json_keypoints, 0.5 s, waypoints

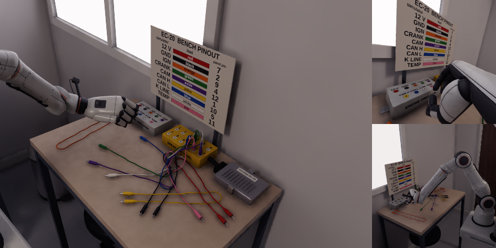R 726 128 69, 65 -6 -76, 42 -80 43, 4, tips 25 48 155, 25 86 157, 9 61 105, -14 57 94, -30 55 85. Base. Camera 54 -709 778, 64 52 -57, 66 -75 6
{"arm": {"points": [647.5, 135.5, 159.6, 720.7, 138.0, 63.8, 730.8, 118.9, 74.0], "thumb": [24.6, 48.3, 155.0], "index": [25.3, 85.7, 156.7], "middle": [8.8, 61.4, 105.1], "ring": [-14.0, 56.9, 93.5], "little": [-30.4, 55.4, 84.6]}, "base": [0.0, 0.0, 0.000]}

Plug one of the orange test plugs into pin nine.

{"arm": {"points": [657.5, 209.4, 149.2, 725.9, 223.2, 50.8, 729.3, 199.8, 52.8], "thumb": [24.3, 47.8, 155.0], "index": [24.7, 85.5, 156.7], "middle": [8.7, 61.7, 105.4], "ring": [-14.0, 56.9, 93.7], "little": [-29.9, 55.9, 83.9]}}
